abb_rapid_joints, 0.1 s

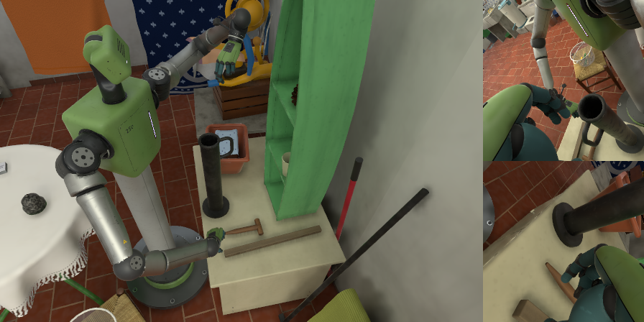R joints 45 29 -95 76 104 -36 -111, 405 -43 119, 27 20 -94, -60 80 0, 32, tips 15 15 124, 15 79 125, 6 43 74, -10 40 66, -21 39 60. L joints 75 87 -36 111 142 -108 -53, 292 364 734, 0 0 -100, 16 99 0, 52, tips 15 -13 124, 24 -80 126, 7 -81 125, -10 -40 67, -21 -39 59. Camera 741 -643 1411, -24 64 -73, 94 35 0
T_ROB_R: MoveAbsJ [45.1,29.4,-94.6,75.5,104.4,-36.2,-111.5], vmax, fine, tool0;
T_ROB_R: g_MoveTo 31.7;
T_ROB_R: Set_thumb [15.3,14.5,124.5];
T_ROB_R: Set_index [15.4,79.4,125.3];
T_ROB_R: Set_middle [6.0,43.1,74.0];
T_ROB_R: Set_ring [-9.7,39.9,66.2];
T_ROB_R: Set_little [-20.8,39.1,59.6];
T_ROB_L: MoveAbsJ [74.9,87.0,-35.8,111.0,142.0,-108.1,-53.0], vmax, fine, tool0;
T_ROB_L: g_MoveTo 52.0;
T_ROB_L: Set_thumb [15.0,-13.5,124.2];
T_ROB_L: Set_index [23.8,-80.4,125.6];
T_ROB_L: Set_middle [6.6,-80.6,125.3];
T_ROB_L: Set_ring [-9.9,-40.1,66.5];
T_ROB_L: Set_little [-21.4,-38.6,59.3];

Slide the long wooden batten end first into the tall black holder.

T_ROB_R: MoveAbsJ [44.2,28.0,-93.7,72.7,105.1,-36.6,-113.4], vmax, fine, tool0;
T_ROB_R: g_MoveTo 30.8;
T_ROB_R: Set_thumb [15.3,15.5,124.5];
T_ROB_R: Set_index [15.4,78.4,125.3];
T_ROB_R: Set_middle [6.0,43.0,74.0];
T_ROB_R: Set_ring [-9.8,40.0,66.8];
T_ROB_R: Set_little [-20.5,39.2,59.7];
T_ROB_L: MoveAbsJ [74.9,87.0,-35.8,111.0,142.0,-108.0,-53.0], vmax, fine, tool0;
T_ROB_L: Set_thumb [15.1,-13.6,124.4];
T_ROB_L: Set_index [23.8,-80.6,125.6];
T_ROB_L: Set_middle [6.8,-80.4,125.4];
T_ROB_L: Set_ring [-10.0,-40.2,66.7];
T_ROB_L: Set_little [-21.1,-38.5,59.3];
